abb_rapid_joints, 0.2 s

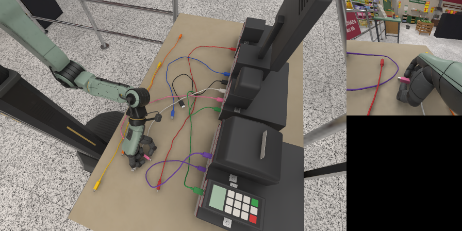R joints 95 12 90 -44 -87 111, -122 -535 -2, -18 -44 -88, -94 35 2, 12, tips 23 34 128, 24 78 130, 8 52 89, -14 48 80. Torso joints 654. Base. Camera -219 -719 679, 42 20 -89, 35 -94 -5
MoveAbsJ [95.0,11.9,89.6,-43.7,-86.6,111.3], vmax, fine, tool0;
g_MoveTo 11.6;
Set_thumb [22.9,34.4,128.3];
Set_index [23.6,78.3,130.4];
Set_middle [8.2,51.9,89.2];
Set_ring [-13.6,48.4,79.7];
Set_torso [654.2];
Set_base [0.0,0.0,0.0];

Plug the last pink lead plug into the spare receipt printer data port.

MoveAbsJ [95.0,11.2,89.9,-43.6,-86.4,111.5], vmax, fine, tool0;
g_MoveTo 11.8;
Set_thumb [22.5,34.4,128.5];
Set_index [24.0,78.8,130.3];
Set_middle [8.2,52.0,89.3];
Set_ring [-13.6,48.6,79.2];
